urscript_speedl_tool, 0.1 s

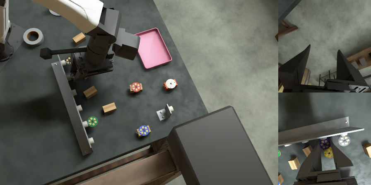R -133 881 379, -25 96 -11, -36 1 93, 29. L 215 803 827, -5 100 1, 41 1 91, 75. Camera 1717, 6 94 35, 100 -6 0

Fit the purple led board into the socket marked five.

speedl(in_tool([0.000, 0.000, 0.000, 0.00, 0.00, 0.00]), a=5) # right
rq_move(107) # right
speedl(in_tool([0.000, 0.000, 0.000, 0.00, 0.00, 0.00]), a=5) # left
rq_move(0) # left
